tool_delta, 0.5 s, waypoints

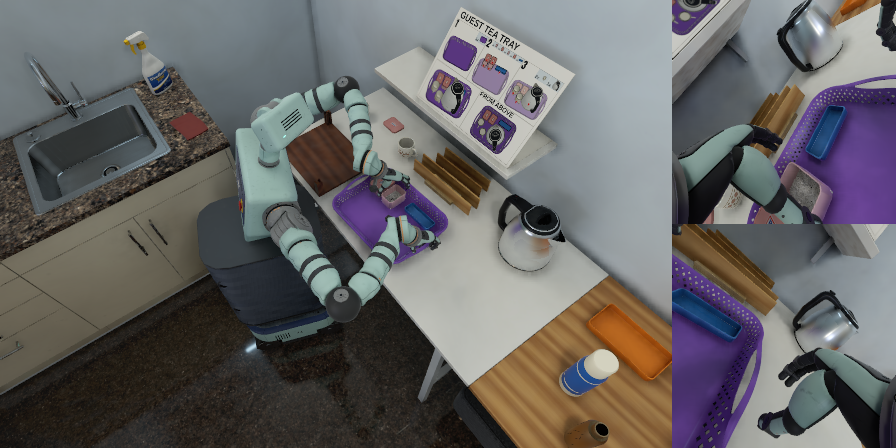R 192 1230 724, 0 100 0, 96 0 27, 47, tips 12 9 104, 18 69 105, 4 69 105. L 112 1203 948, 0 100 0, -96 0 -29, 81, tips 13 13 101, 18 -92 102, 3 -93 104. Base. Camera 1318, -6 83 56, 100 8 0

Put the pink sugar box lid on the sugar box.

R500500501500500500500t500500500m500500500 L360512501500500540500t500502499i500498499m500498498 B500500500
